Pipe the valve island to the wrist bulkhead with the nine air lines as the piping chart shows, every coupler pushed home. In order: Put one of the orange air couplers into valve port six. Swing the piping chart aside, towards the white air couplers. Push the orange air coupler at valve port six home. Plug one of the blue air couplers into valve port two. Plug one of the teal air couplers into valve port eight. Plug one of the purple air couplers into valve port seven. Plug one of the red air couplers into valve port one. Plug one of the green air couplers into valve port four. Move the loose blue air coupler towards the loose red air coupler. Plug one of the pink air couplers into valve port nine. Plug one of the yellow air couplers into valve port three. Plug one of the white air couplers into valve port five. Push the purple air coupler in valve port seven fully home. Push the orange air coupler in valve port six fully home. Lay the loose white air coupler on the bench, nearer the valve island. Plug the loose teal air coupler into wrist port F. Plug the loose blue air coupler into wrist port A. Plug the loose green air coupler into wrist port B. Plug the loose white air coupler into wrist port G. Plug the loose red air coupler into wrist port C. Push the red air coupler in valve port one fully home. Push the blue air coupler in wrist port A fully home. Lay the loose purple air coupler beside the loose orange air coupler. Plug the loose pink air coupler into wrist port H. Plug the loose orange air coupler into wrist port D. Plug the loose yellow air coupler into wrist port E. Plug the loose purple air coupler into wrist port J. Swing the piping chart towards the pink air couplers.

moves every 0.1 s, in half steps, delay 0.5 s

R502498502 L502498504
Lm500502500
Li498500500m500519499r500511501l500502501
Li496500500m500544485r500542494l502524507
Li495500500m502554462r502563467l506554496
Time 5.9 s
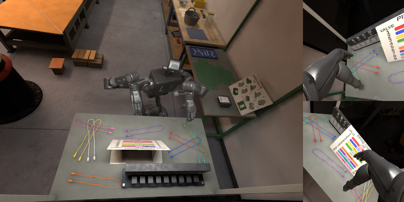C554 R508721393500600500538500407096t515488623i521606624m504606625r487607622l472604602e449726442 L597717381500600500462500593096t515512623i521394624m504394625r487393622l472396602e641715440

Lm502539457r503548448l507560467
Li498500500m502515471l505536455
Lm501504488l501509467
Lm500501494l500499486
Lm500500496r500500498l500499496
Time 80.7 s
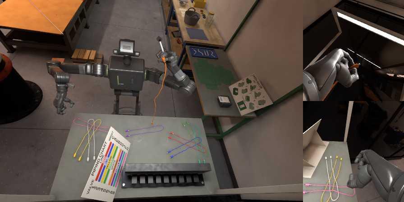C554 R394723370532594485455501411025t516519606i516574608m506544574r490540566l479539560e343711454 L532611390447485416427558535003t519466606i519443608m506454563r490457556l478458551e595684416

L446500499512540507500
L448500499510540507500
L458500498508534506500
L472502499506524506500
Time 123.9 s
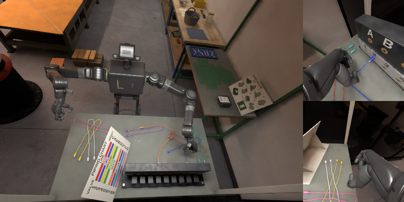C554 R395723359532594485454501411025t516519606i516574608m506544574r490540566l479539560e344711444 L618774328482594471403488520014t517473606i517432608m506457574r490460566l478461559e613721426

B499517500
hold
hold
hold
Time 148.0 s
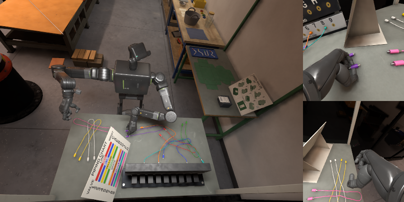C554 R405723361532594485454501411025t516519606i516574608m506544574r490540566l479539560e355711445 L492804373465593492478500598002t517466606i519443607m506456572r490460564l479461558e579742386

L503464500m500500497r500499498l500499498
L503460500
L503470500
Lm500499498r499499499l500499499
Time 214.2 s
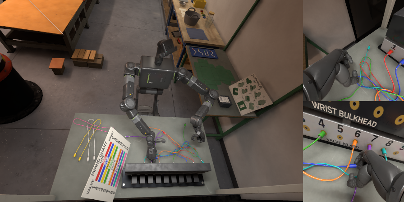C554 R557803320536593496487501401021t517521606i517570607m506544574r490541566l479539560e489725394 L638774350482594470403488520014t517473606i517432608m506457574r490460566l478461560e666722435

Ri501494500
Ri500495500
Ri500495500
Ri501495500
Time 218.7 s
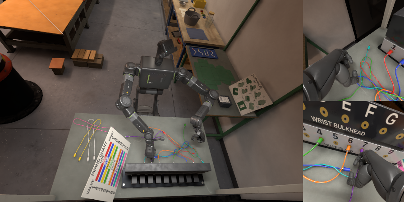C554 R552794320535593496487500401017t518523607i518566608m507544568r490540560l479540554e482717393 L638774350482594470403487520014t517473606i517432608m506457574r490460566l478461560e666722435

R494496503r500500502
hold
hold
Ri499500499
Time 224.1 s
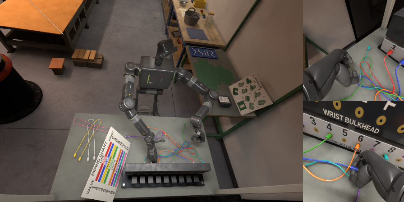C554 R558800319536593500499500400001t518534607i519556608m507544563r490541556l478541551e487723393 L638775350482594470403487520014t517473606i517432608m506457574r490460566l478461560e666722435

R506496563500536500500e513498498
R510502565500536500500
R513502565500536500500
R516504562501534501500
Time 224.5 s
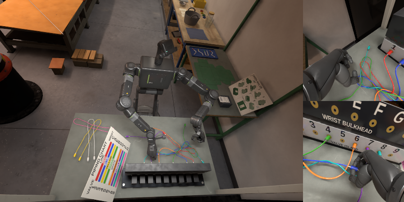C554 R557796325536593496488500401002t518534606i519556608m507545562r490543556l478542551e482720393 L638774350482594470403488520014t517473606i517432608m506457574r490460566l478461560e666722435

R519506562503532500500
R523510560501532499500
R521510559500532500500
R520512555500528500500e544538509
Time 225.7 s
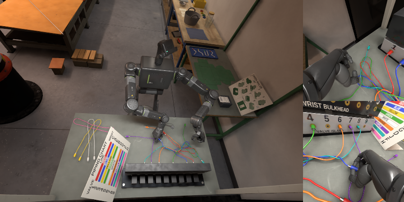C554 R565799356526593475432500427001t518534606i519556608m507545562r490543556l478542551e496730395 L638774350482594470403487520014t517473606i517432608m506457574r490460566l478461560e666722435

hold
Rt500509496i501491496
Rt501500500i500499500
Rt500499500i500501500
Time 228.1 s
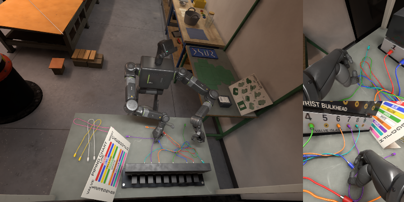C554 R564797358526593475430500429014t517527606i518568608m507544574r490540566l478539559e494732396 L638775350482594470403487520014t517473606i517432608m506457574r490460566l478461560e666722435

hold
hold
R498472490
R498452479
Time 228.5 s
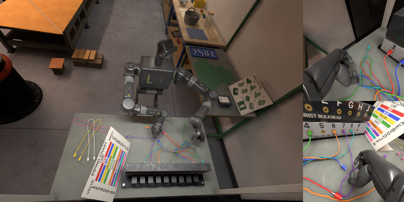C554 R560788362526593475430500428014t517527606i518568608m507544574r490540566l478539560e489727394 L638775350482594470403488520014t517473606i517432608m506457574r490460566l478461560e666722435

R498456479
R498482493
hold
hold
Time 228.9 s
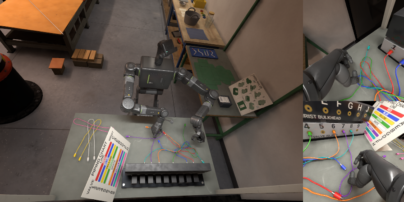C554 R560787362526593475430500429014t517527606i518568608m507544574r490540566l478539560e489726394 L638775350482594470403487520014t517473606i517432608m506457574r490460566l478461560e666722435

hold
B501503500
B503512500
B506525500
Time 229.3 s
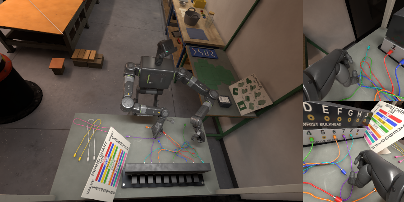C554 R560781359526593475430500429014t517527606i518568608m507544574r490540566l478539560e488723393 L638774350482594470403488520014t517473606i517432608m506457574r490460566l478461560e666722435

B508537501
B510547501
B512551501
B512552500
B511548500
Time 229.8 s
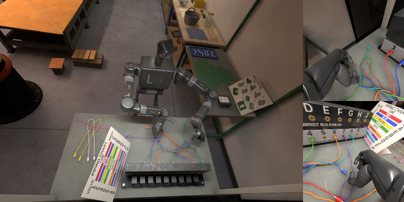C554 R561780359526593475430500429014t517527606i518568608m507544574r490540566l478539560e490723393 L639774350482594470403488520014t517473606i517432608m506457574r490460566l478461560e668722435

B509541500
B507530501
B504517501
hold
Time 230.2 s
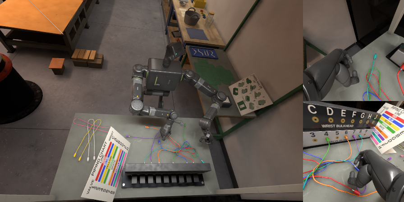C554 R581781355526593475430500428014t517527606i518568608m507544574r490540566l478539560e509723390 L659775347482594470403487520014t517473606i517432608m506457574r490460566l478461560e686722432

hold
hold
hold
hold
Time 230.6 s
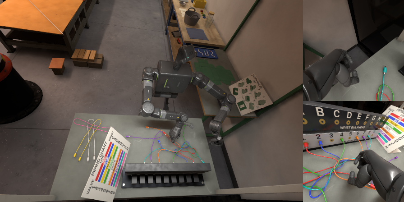C554 R599781352525593475430500428014t517527606i518568608m507544574r490540566l478539560e526723386 L677775343482594470403487520014t517473606i517432608m506457574r490460566l478461560e704722429

hold
hold
hold
hold
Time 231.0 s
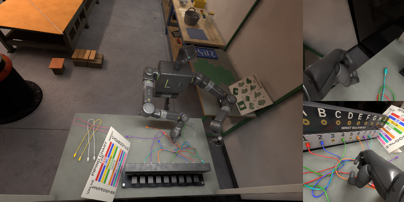C554 R599780352526593475430500428014t517527606i518568608m507544574r490540566l478539560e527723386 L677774343482594470403488520014t517473606i517432608m506457574r490460566l478461560e705722428

hold
hold
E494500
E476500
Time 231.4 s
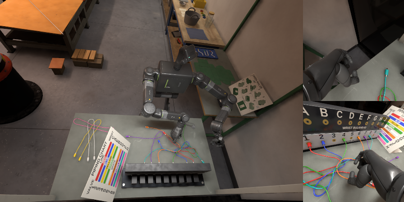C554 R600781352526593475430500428014t517527606i518568608m507544574r490540566l478539560e528723386 L679775343482594470403487520014t517473606i517432608m506457574r490460566l478461560e705722429

E448500
E415500
E385500
E361500
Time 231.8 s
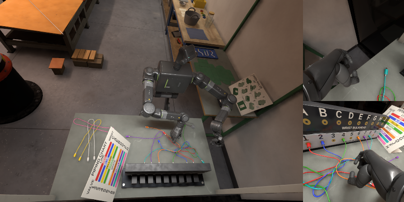C554 R600781352526593475430500428014t517527606i518568608m507544574r490540566l478539560e528723386 L678774343482594470403488520014t517473606i517432608m506457574r490460566l478461560e705722429

E347500
E344500
E351500
E369500
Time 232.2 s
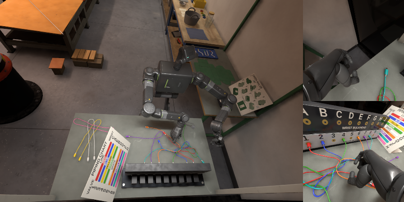C554 R600781352526593475430500428014t517527606i518568608m507544574r490540566l478539560e528723386 L678775343482594470403487520014t517473606i517432608m506457574r490460566l478461560e705722429

E396500
E430500
hold
hold
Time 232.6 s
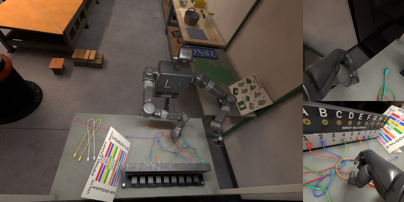C554 R600781352526593475430500428014t517527606i518568608m507544574r490540566l478539560e528723386 L678775343482594470403487520014t517473606i517432608m506457574r490460566l478461560e705722429

hold
hold
hold
hold
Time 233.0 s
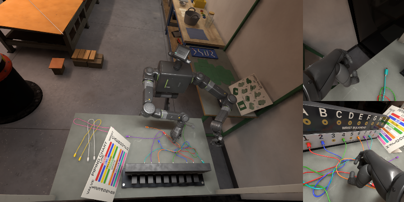C554 R600781352526593475430500428014t517527606i518568608m507544574r490540566l478539560e528723386 L678774343482594470403487520014t517473606i517432608m506457574r490460566l478461560e705722429

hold
R468498506500496500500t499497500i499502500
R438498511500492500500
R405498515500488500500t500497500e399488505
R391496520500486500500e385484514
R384496519500486500500e377482524
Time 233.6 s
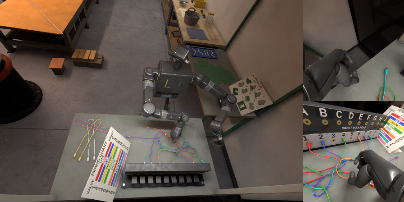C554 R600781352526593475430500428014t517527606i518568608m507544574r490540566l478539560e528723386 L678775343482594470403487520014t517473606i517432608m506457574r490460566l478461560e705722429

R384496519500486500500e371482535
R384498519500484500500e375482546
R383498521500484500500e374480559
R383498521500484500500e375482573
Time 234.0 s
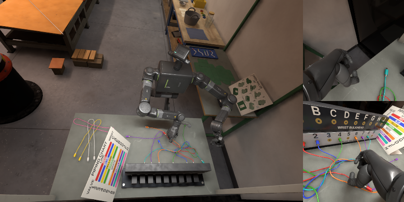C554 R590781354527593476434500425018t517524606i517570608m507544574r490540566l478539560e517722387 L678775343482594470403487520014t517473606i517432608m506457574r490460566l478461560e705722429

R383498521500486500500e383486584
R384498519500486500500e388484595
R384498519500486500500e395484607
R384498519500484500500e403482619
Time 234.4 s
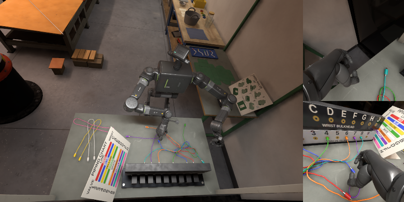C554 R568780357529593479442500419019t517523606i517570608m507544574r490540566l478539560e492719393 L678775343482594470403487520014t517473606i517432608m506457574r490460566l478461560e705722429

R383496521500484500500
R385498521500484500500
R384498519500486500500
R384498519500486500500
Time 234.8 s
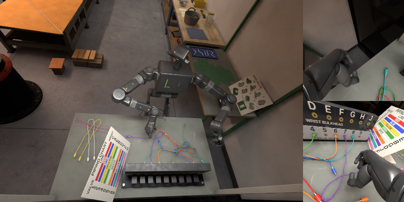C554 R545780361531593482450500413019t517523606i517570608m507544574r490540566l478539560e468716409 L678774343482594470403487520014t517473606i517432608m506457574r490460566l478461560e705722429

R384496519500486500500
R384496519500484500500
R386496518500484500500
R384498519500484500500
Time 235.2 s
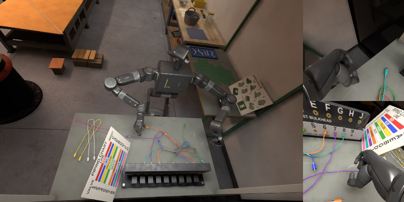C554 R522780365533593485460500408019t517523606i517570608m507544574r490540566l478539560e451713433 L678774343482594470403488520014t517473606i517432608m506457574r490460566l478461560e705722429

R384498519500484500500e500502571
R386498518499484503500e503502560
R388498517498484501500e504506543
R386500518500484500500
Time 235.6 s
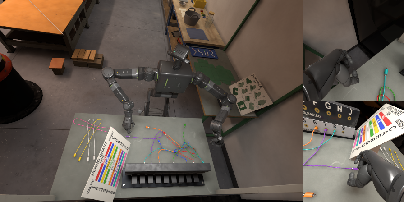C554 R500780369534593489469500405019t517523606i517570608m507544574r490540566l478539560e444713457 L678774343482594470403488520014t517473606i517432608m506457574r490460566l478461560e705722429

R389508519500484500500
R399524517501484502500
R417544515500484500500
R452556507500486500500
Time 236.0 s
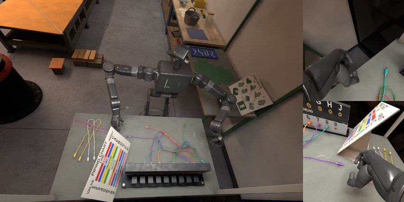C554 R477780372535593493479500402019t517523606i517570608m507544574r490540566l478539560e444713472 L678774344482594470403488520014t517473606i517432608m506457574r490460566l478461560e705722429

R481554503498490501500
R500534500
R503514501
R503500501501500502500
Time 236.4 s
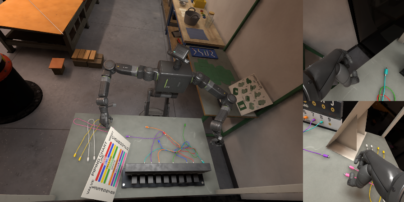C554 R455782376536593496489500401019t517523606i517570608m507544574r490540566l478539560e444714476 L678774344482594470403488520014t517473606i517432608m506457574r490460566l478461560e705722429

hold
hold
R503498501
hold
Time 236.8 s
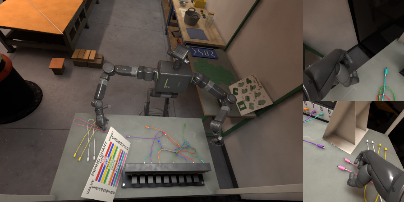C554 R448792377536593498496500400019t517523606i517570608m507544574r490540566l478539560e444714470 L678774343482594470403488520014t517473606i517432608m506457574r490460566l478461560e705722429

hold
R506498498
hold
R506498498
hold
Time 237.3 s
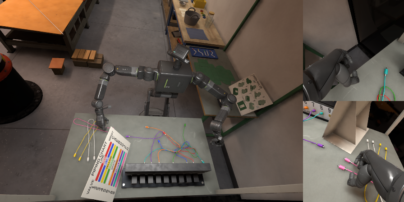C554 R448792377536593499497500400019t517523606i517570608m507544574r490540566l478539560e444714470 L678774343482594470403488520014t517473606i517432608m506457574r490460566l478461560e705722429

hold
R503498501
R515508502
R529518501
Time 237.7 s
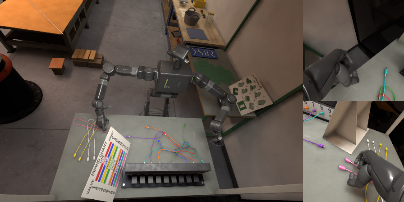C554 R449792377536593499496500400019t517523606i517570608m507544574r490540566l478539560e444714470 L678774343482594470403488520014t517473606i517432608m506457574r490460566l478461560e705722429

R540530500500502500500
R542534499
R533536500
R517532501
R506524501
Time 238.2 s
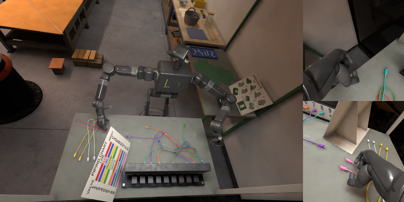C554 R451794377536593499496500400019t517523606i517570608m507544574r490540566l478539560e444714470 L678774343482594470403488520014t517473606i517432608m506457574r490460566l478461560e705722429

R500516500
hold
hold
R503498501
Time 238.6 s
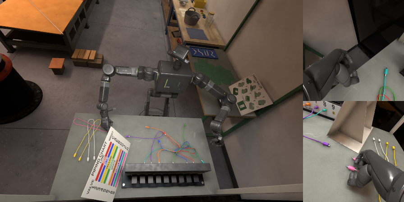C554 R458800377536593498496500400019t517523606i517570608m507544574r490540566l478539560e444714467 L678774343482594470403488520014t517473606i517432608m506457574r490460566l478461560e705722429

hold
hold
hold
hold
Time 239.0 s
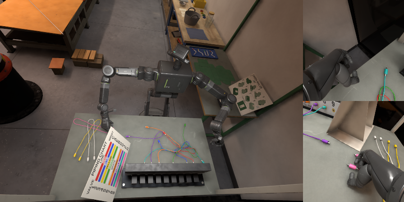C554 R458804377536593498495500400019t517523606i517570607m507544574r490540566l478539560e444714465 L678774343482594470403488520014t517473606i517432608m506457574r490460566l478461560e705722429

R503500501
R503502501
R503504501
R501498502t500500501
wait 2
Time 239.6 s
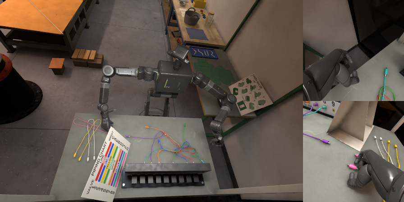C554 R458804377536593498495500400019t517523606i517570608m507544574r490540566l478539560e444714465 L678774343482594470403488520014t517473606i517432608m506457574r490460566l478461560e705722429

R502498499
hold
hold
hold
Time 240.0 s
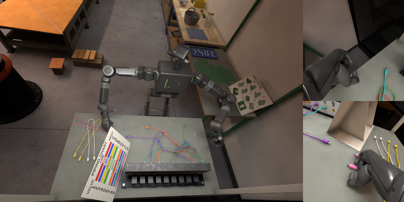C554 R458804377536593498496500400019t517523606i517570607m507544574r490540566l478539560e444714464 L678774344482594470403488520014t517473606i517432608m506457574r490460566l478461560e705722429

Rt500504500i500497500
Rt500505500i500495500
R503500501
Rt500503500i501495500
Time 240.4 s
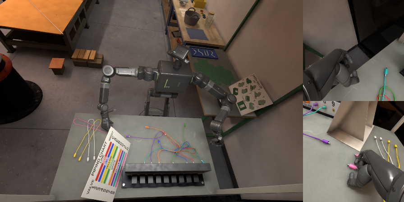C554 R458804377536593498495500400019t517523607i517570608m507544574r490540566l478539560e444714464 L678774343482594470403488520014t517473606i517432608m506457574r490460566l478461560e705722429

Ri501495500
Rt500502500i501495500
Rt500503500i500495500
Rt500503500i500495500
